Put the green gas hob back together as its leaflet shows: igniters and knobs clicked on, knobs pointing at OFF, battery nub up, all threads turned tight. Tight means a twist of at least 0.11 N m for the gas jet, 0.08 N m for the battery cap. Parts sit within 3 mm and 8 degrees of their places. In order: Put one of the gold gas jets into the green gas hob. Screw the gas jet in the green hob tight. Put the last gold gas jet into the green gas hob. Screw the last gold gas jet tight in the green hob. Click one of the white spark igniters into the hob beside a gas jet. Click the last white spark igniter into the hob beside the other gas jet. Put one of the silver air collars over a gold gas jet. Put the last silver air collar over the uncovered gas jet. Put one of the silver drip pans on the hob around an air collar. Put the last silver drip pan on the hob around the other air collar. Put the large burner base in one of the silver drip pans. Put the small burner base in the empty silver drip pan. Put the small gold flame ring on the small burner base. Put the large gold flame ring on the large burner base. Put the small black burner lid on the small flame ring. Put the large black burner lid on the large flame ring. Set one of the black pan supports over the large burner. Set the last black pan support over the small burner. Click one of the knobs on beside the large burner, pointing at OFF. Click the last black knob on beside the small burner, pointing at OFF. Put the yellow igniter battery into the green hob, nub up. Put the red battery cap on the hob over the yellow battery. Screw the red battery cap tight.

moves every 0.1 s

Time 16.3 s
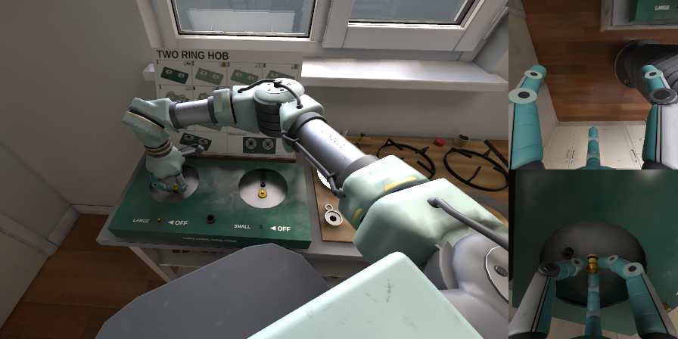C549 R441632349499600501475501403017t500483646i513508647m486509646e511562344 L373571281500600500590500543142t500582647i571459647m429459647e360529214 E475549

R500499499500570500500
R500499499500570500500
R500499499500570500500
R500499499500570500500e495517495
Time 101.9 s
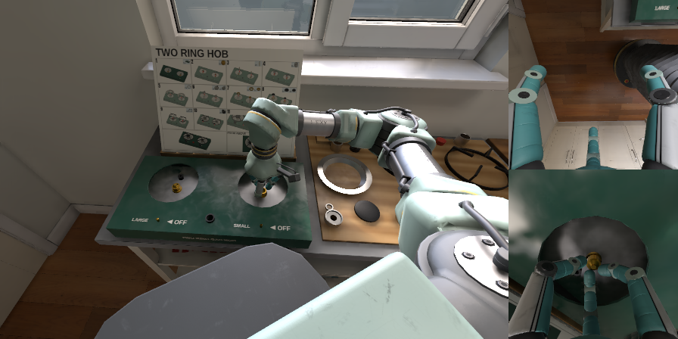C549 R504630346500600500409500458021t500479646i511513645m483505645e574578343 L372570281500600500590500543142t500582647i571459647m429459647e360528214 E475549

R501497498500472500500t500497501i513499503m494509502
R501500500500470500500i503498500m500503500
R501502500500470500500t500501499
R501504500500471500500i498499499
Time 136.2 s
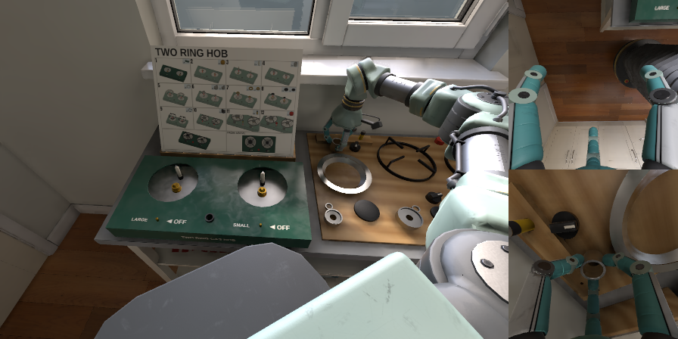C549 R570631397500600502410501456031t500476646i521512647m480512646e599562332 L372570281500600500590500543142t500582647i571459647m429459647e359528214 E475549

R496464494
R484453480500499500500
R471454463
R458465449500498500500
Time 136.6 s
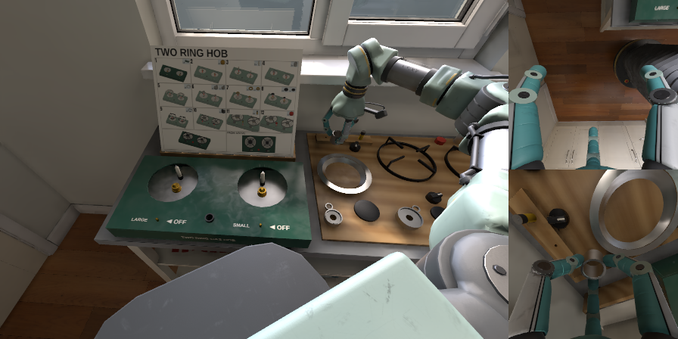C549 R564616389500600502410501455030t500476646i520514647m482511645e603557330 L372570281500600500590500543142t500582647i571459647m429459647e359528214 E475549

R451478443
R443489445499498500500i488488494m510494496
R437495452
R430498462499498501500
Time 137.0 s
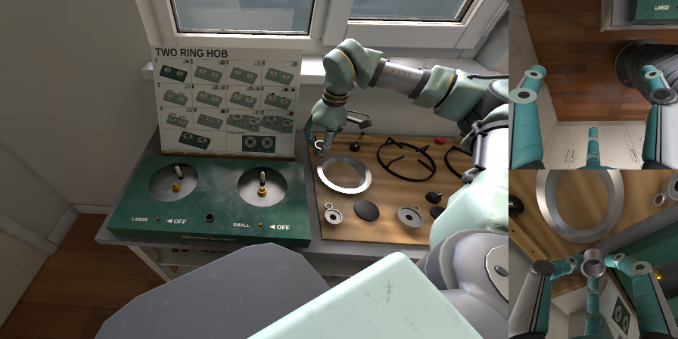C549 R543612371501600502411502454030t500476646i520514647m482510646e603556330 L372570282500600500590500543142t500582647i571459647m429459647e359528215 E475549

R425500471499498501500e456504531
R422500477499497501500i488487493e446503534
R421499480499497500500
R421499481
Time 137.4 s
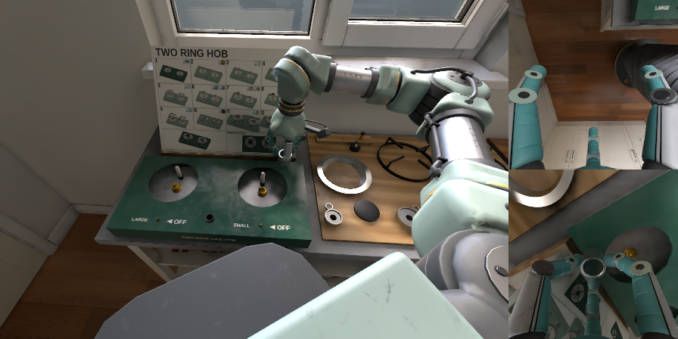C549 R516613363500600501413501451030t500475646i521513647m482510646e586557341 L372570282500600500590500543142t500582647i571459647m429459647e360528214 E475549

R422498482500498500500
R422498484500498501500
R422498484500497501500
R421499485
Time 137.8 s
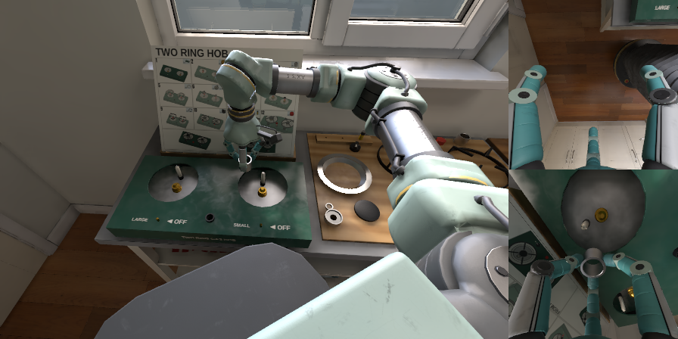C549 R487612357500600501414501448030t500475646i521513647m482510646e561558350 L372570281500600500590500543142t500582647i571459647m429459647e360528214 E475549

R421499485500498500500
R422500486500498501500i488487493m509495496
R423500486500498501500
R428502487
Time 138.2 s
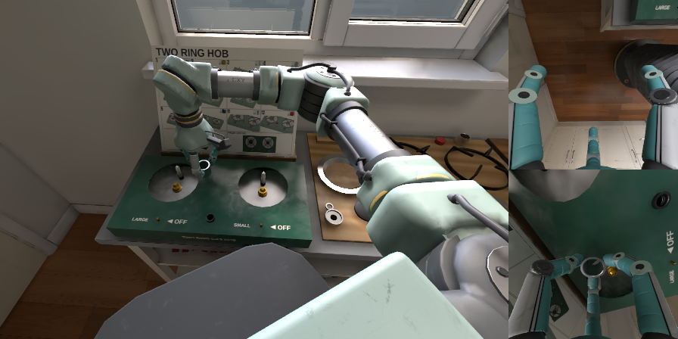C549 R459613352500600500416501446030t500475646i521512647m483510645e533559350 L372570281500600500590500543142t500582647i571459647m429459647e360528214 E475549

R436505489
R451509491
R465513494
R482510496i488486493m507495497
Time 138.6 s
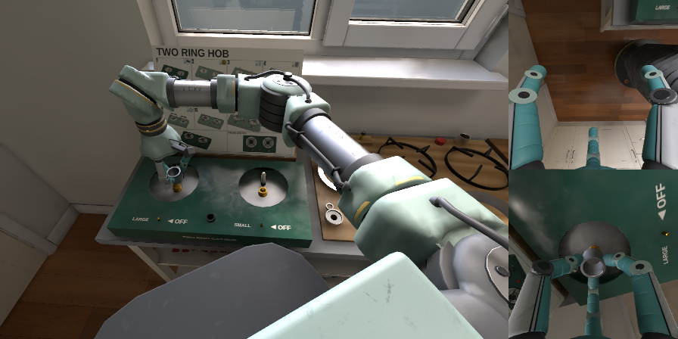C549 R441617349500600500416501446030t500475646i521512647m483510645e513560345 L373570281500600500590500543142t500582647i571459647m429459647e361528214 E475549

Rt500509497i492489495m503498499
hold
Ri491490495m503498499
Rt500511496
hold
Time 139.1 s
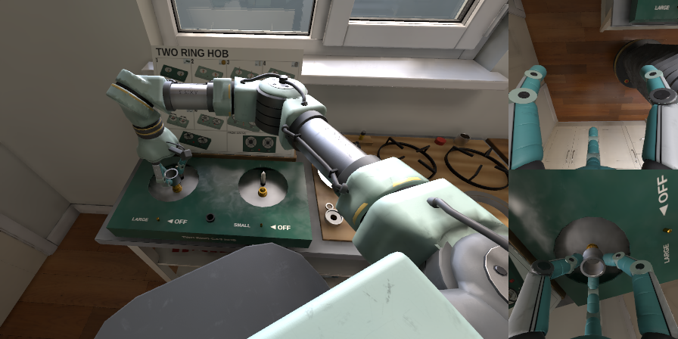C549 R440617349500600501416500446031t500475647i522512647m482511646e511561344 L373570281500600500590500543142t500582647i571459647m429459647e360528214 E475549

hold
hold
R502499500
Ri490490495m502497499
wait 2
